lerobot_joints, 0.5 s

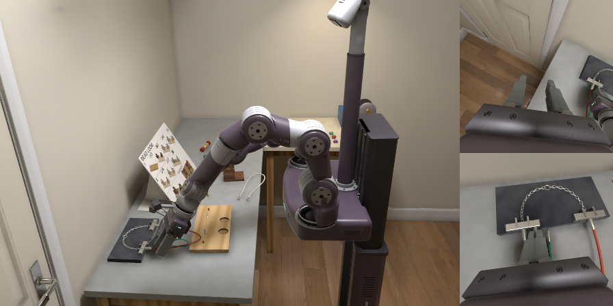R joints -28 71 20 52 99 -26 101, 646 12 38, 64 -16 -75, -7 -99 15, 3. L joints 4 9 50 84 106 -11 83, 544 260 207, 53 21 -82, 30 -95 -6, 41. Torso joints 779. Base. Camera 226 1294 1021, 8 -90 -43, -100 -7 -4
{"right_j1.pos": -27.9, "right_j2.pos": 70.7, "right_j3.pos": 19.5, "right_j4.pos": 52.2, "right_j5.pos": 98.7, "right_j6.pos": -26.3, "right_j7.pos": 101.3, "right_grip.pos": 3, "left_j1.pos": 3.6, "left_j2.pos": 9.3, "left_j3.pos": 50.1, "left_j4.pos": 84.4, "left_j5.pos": 106.3, "left_j6.pos": -10.9, "left_j7.pos": 82.9, "left_grip.pos": 44, "t1.pos": 778.8, "forward.pos": 0.0, "left.pos": 0.0, "turn_left.pos": 0.0}

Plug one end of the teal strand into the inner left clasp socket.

{"right_j1.pos": -28.4, "right_j2.pos": 67.8, "right_j3.pos": 24.2, "right_j4.pos": 51.9, "right_j5.pos": 92.7, "right_j6.pos": -26.7, "right_j7.pos": 107.8, "right_grip.pos": 0, "left_j1.pos": 3.6, "left_j2.pos": 9.0, "left_j3.pos": 50.4, "left_j4.pos": 84.4, "left_j5.pos": 106.2, "left_j6.pos": -10.9, "left_j7.pos": 83.0, "left_grip.pos": 44, "t1.pos": 778.9, "forward.pos": 0.6, "left.pos": 0.0, "turn_left.pos": 0.0}
